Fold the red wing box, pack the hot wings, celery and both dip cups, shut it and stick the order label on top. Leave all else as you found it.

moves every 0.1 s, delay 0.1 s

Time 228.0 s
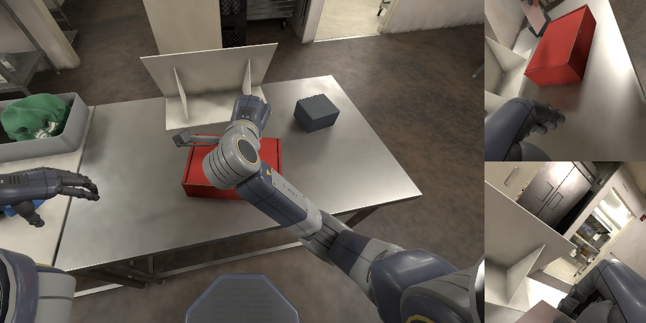C555 R504594348511585552517447583000t515540624i520550625m504551625r488547621l473549610e548619284 L403612298501600500418501443096t515511623i521396624m504396626r488396622l472397603e397607229 E500555

hold
hold
hold
hold
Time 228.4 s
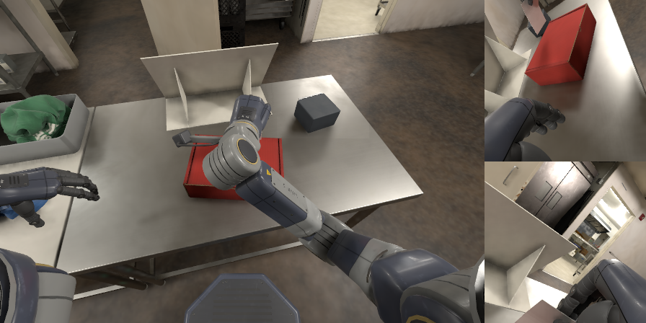C555 R504594348511585552518447583000t515540624i520550625m504551625r488547621l473549610e548619284 L403612299500600500418500443096t515511623i521396624m504396626r488396622l472397603e396607229 E500555

hold
R495505497500502500500
R491511495500504500500
R494517494500503500500
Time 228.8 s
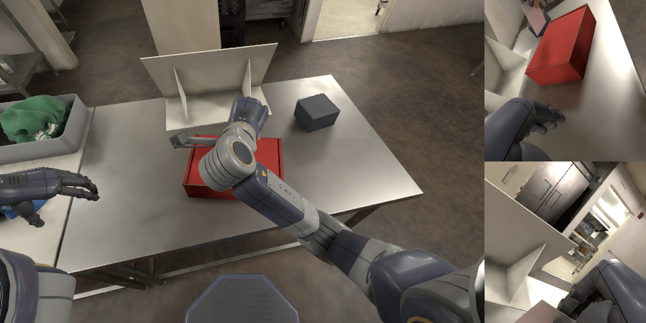C555 R502596348512585551519447583000t515540624i520550625m504551625r488547621l473549610e547619284 L403612299501600500418500443096t515511623i521396624m504396626r488396622l472397603e396607229 E500555

R499522493
R501523490
R500519487
R500511490
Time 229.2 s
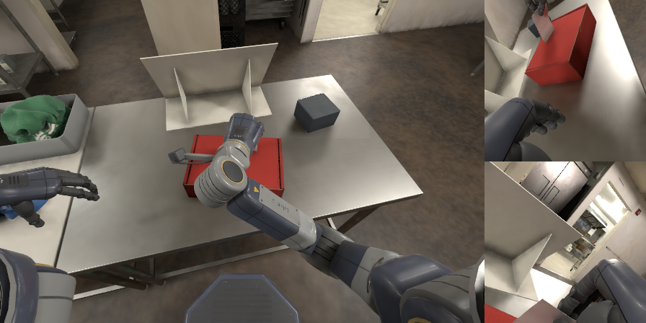C555 R501606344513585551521447582000t515539624i520549625m504550625r488547621l473549610e549624276 L403612299500600500418500443096t515511623i521396624m504396626r488396622l472397603e396607229 E500555

Rt501516494i500490496m500497498
hold
hold
Rt502515494
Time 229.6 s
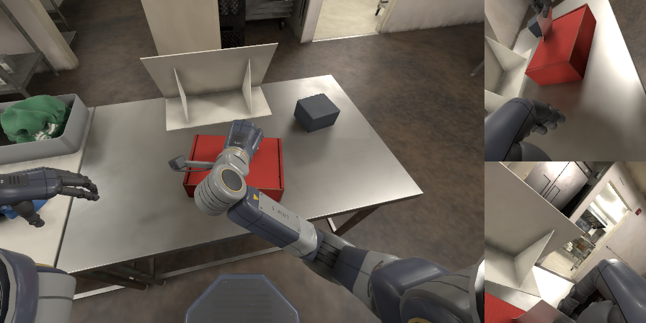C555 R501607343513585551521447582000t515540624i520550625m504551625r488547621l473549610e549624275 L403612299501600500418500443096t515511623i521396624m504396626r488396622l472397603e396607229 E500555

hold
R502500499
hold
hold
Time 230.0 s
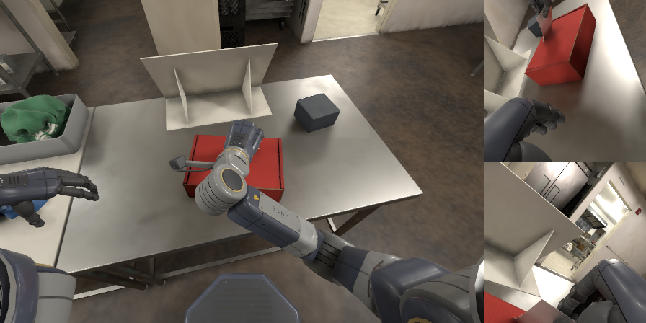C555 R501607343513585551521447582000t515540624i520550625m504551625r488547621l473549610e549624275 L403612299501600500418500443096t515511623i521396624m504396626r488396622l472397603e396607229 E500555

hold
R500509493498500501500t501507498i500494498m500498499
R500518486495500502500t500499500i500499500m500499500
R500521485493500502500t500498500i500501500m500502500r500502500l500502500
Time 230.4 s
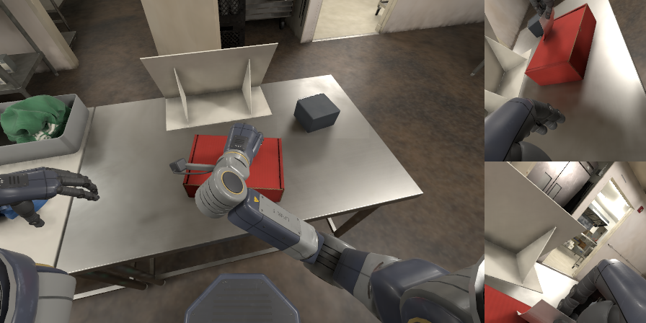C555 R501611340512587548521451584000t515539624i520550626m504551625r488547621l473549610e550626272 L403612299501600500418500443096t515511623i521396624m504396626r488396622l472397603e396607229 E500555

R500521487493500502500t500497500i500503500m500503500r500503500l500503500
R501519491491500502500t500497500i500505500m500505500r500505500l500505500
R502515496488500503500t500493500i499514501m500510500r500513501l500512500
R502509502485500504500t500482500i500519500m500512500r500523501l498520500
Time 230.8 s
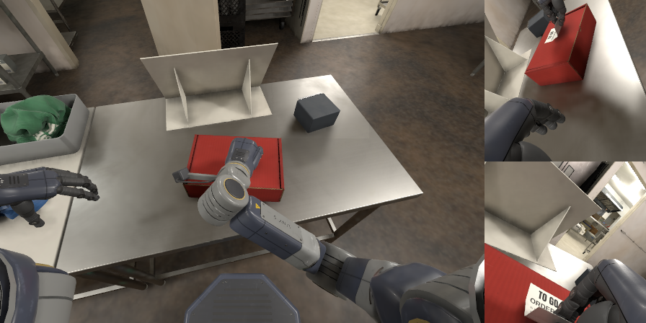C555 R501620336509593535523464590005t515535624i519553626m504556625r488553621l473555610e550627270 L403612299501600500418500443096t515511623i521396624m504396626r488396622l472397603e396607229 E500555

R502505505483500504500t501471499i501527499m500522500r500524501l499526500
R502503505482500504500t501462497i501527499m500523501r500524500l499526500
R502503505482500504500t502464495i501523500m500524500r500516501l500519499
R503503505483500504500t501483498r500514500l502510499
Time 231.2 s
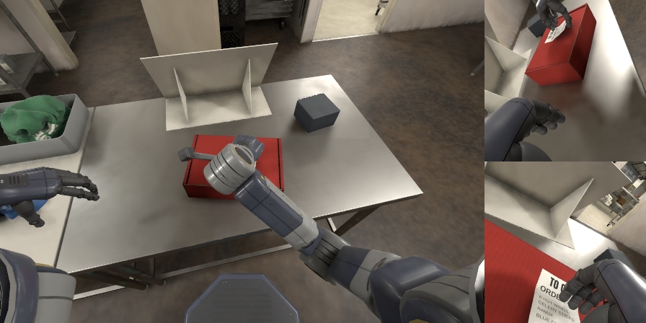C555 R501623337503600508524491597072t516496622i520584626m504582626r488582622l471586610e547623278 L403612299500600500418500443096t515511623i521396624m504396626r488396622l472397603e396607229 E500555

R503503505484500505500t501504502r500509500
R503503505485500504500t501513503l501503499
R502502505487500503500t499511502r500502499l499503499
R500502505490497502500
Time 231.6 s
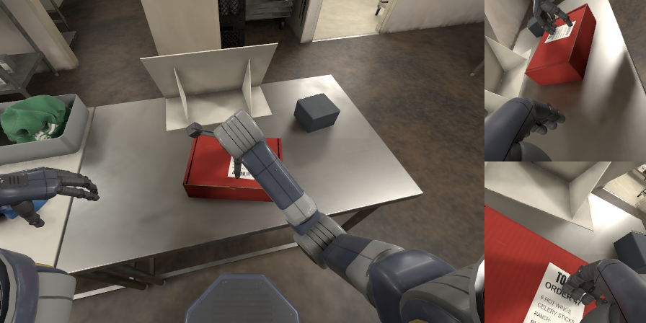C555 R502623339497599488524512596074t517500624i520589625m504590625r488591622l473590609e545620283 L403612299500600500418500443096t515511623i521396624m504396626r488396622l472397603e396607229 E500555

R499504506493495502500i501502500
R499506503i502504500
R499507498498498500500
R499507496i503507500m501502501
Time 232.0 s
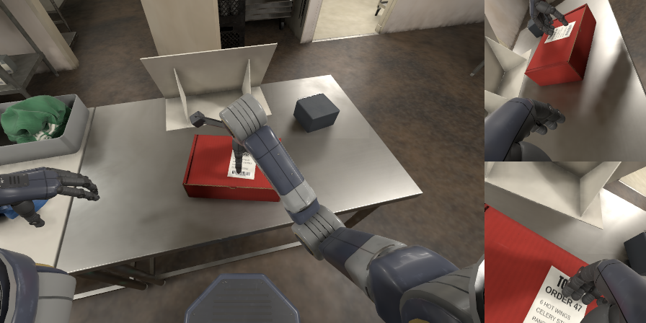C555 R501623341496598481520519596070t515503624i519586625m503589625r488591621l472592608e544618287 L402612299500600500418501443096t515511623i521396624m504396626r488396622l472397603e396607230 E500555

R499507495i504508500m501502501
R499507494
R498507494i503507500
R498506494
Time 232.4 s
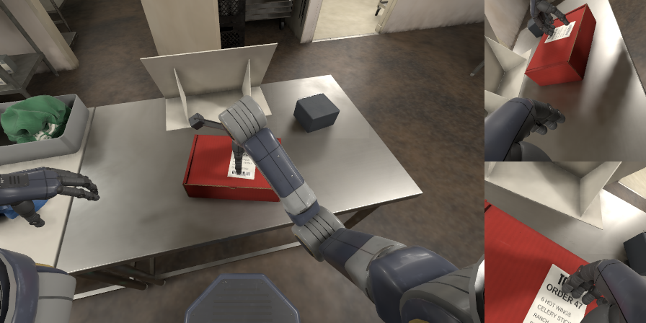C555 R501623340496598482520519596073t515503624i521590625m504592625r488591621l472592608e544618286 L402612299500600500418501443096t515511623i521396624m504396626r488396622l472397603e396607230 E500555

R499506494
R499506495m500498501
R499506494i502501500
R499506494i502500500m500497501
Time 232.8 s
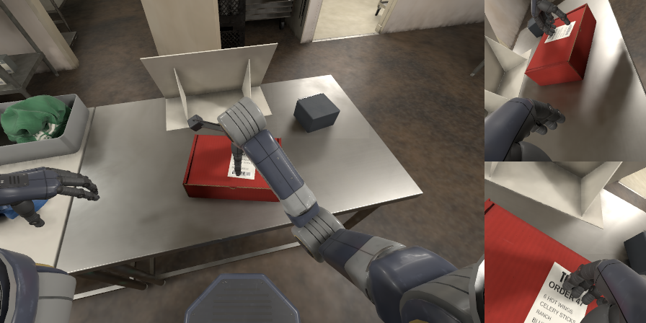C555 R501623339496598482520519596075t515503624i521594625m504592625r488591621l472592608e544618286 L402612299501600500418500443096t515511623i521396624m504396626r488396622l472397603e396607229 E500555

R499505494i502498500
R499505493i501497500
R500505493i500496500m500496501
R501505494498500500500i500495501
